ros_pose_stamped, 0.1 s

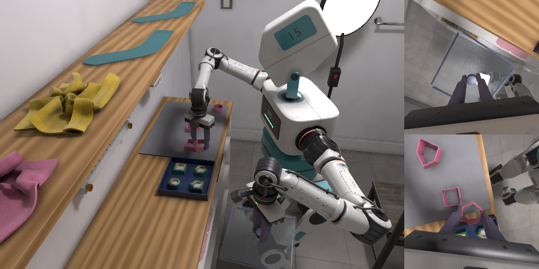R 412 -134 81, 0 -1 -100, -72 69 -1, 57. L 321 440 168, -1 0 -100, 25 -97 0, 29. Base. Camera 567 983 985, -12 -79 -60, -99 17 -3
right_pose: {position: {x: 0.4125, y: -0.1338, z: 0.0811}, orientation: {x: 0.393, y: -0.920, z: 0.005, w: 0.005}}
right_gripper: {position: 0.0573}
left_pose: {position: {x: 0.3208, y: 0.4400, z: 0.1683}, orientation: {x: -0.992, y: -0.124, z: 0.004, w: 0.000}}
left_gripper: {position: 0.0287}
base: {forward: 0.0000, left: 0.0000, turn_left: 0.000}

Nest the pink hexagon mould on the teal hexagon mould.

right_pose: {position: {x: 0.4242, y: -0.0695, z: 0.0781}, orientation: {x: 0.360, y: -0.933, z: 0.000, w: -0.002}}
right_gripper: {position: 0.0555}
left_pose: {position: {x: 0.3207, y: 0.4401, z: 0.1688}, orientation: {x: -0.992, y: -0.124, z: 0.004, w: -0.001}}
left_gripper: {position: 0.0189}
